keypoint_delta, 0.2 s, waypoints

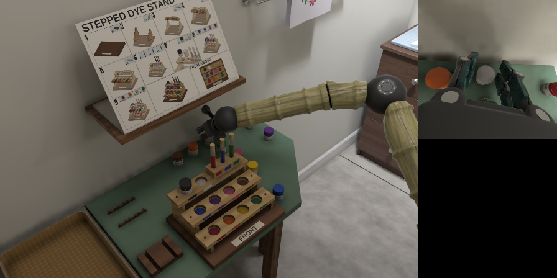R -43 920 1172, -30 71 63, 90 -1 44, 48. Base. Camera 976, -3 63 77, 100 4 0

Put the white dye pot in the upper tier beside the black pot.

R499506503499499499499500500 B500500500
